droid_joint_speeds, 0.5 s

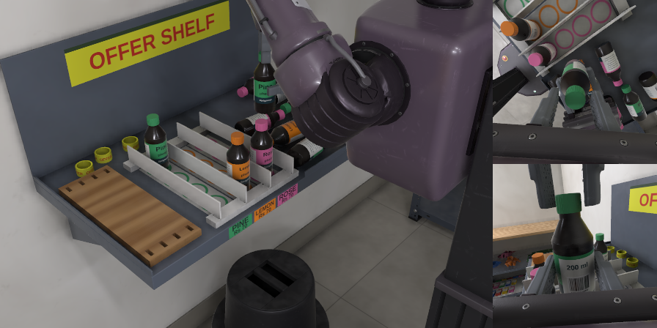R joints 58 68 -90 112 9 33 -116, 474 -63 183, 26 97 0, 97 -26 -1, 48. L joints 131 -3 -115 80 -70 45 42, 474 -60 264, 0 0 -100, 77 -64 -1, 42. Torso joints 770. Base. Camera -314 784 743, 59 -58 -56, -71 -70 -2

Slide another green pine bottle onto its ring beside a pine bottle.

[0.00, 0.00, 0.00, 0.00, 0.00, 0.00, 0.00, 0.63, -0.03, 0.00, 0.00, 0.01, 0.02, -0.03, 0.01, 0.62, 0.000, 0.000, 0.000, 0.000]
